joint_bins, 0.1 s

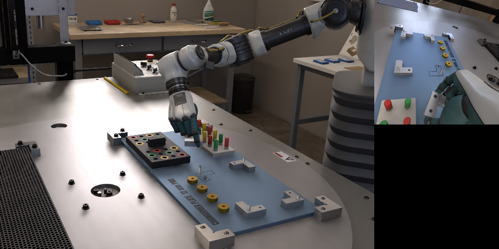R joints 12 64 80 94 -71 -22, 438 -502 62, -10 33 -94, 96 28 -1, 29, tips 15 16 124, 15 76 125, 6 44 65, -10 41 57, -22 40 52. Torso joints 406. Base. Camera 1616 -157 533, -90 -29 -33, -32 95 4

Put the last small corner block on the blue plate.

113 135 143 113 151 165 36 128 128 128 128 128 128 128 128 128 128 129 127 128 128 128 128 128 128 128
